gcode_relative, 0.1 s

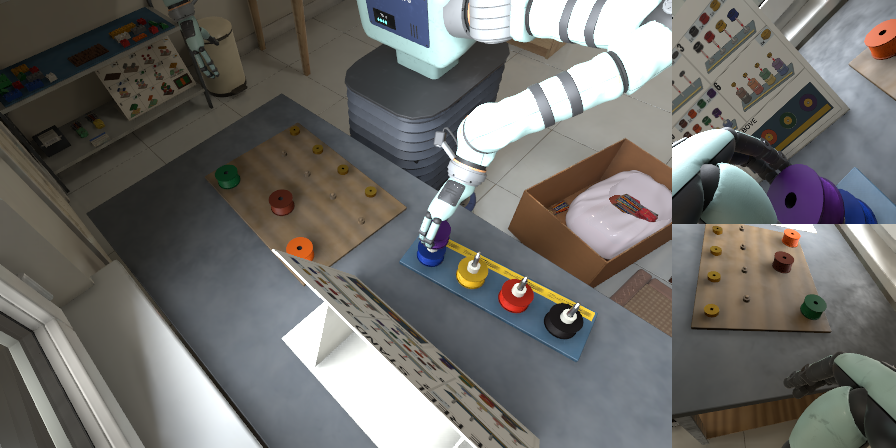R 423 -366 901, -45 -3 -89, 64 69 -34, 81, tips 13 -10 103, 18 89 104, 3 90 105. L 444 382 849, 0 0 -100, -99 -15 0, 49, tips 13 -8 105, 21 -70 106, 5 -70 105. Base. Camera 873 618 1500, -38 -47 -80, -72 70 -7

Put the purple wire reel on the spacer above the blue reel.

T2 G91 G1 X0.0 Y0.0 Z-5.2 A0.0 B0.0 C0.0 S34.7
